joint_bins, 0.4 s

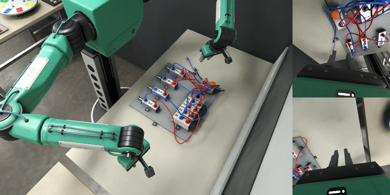R joints 90 69 -93 100 90 -86 38, 566 -441 214, 1 1 -100, -12 -99 -1, 20. L joints 103 37 -111 102 108 -93 28, 524 204 226, -30 19 -94, -54 -84 0, 34. Torso joints 735. Base. Camera 731 -589 956, -35 45 -82, 80 60 -1

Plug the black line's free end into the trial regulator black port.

128 128 128 128 128 128 128 45 131 134 124 136 124 109 99 78 128 128 128 128
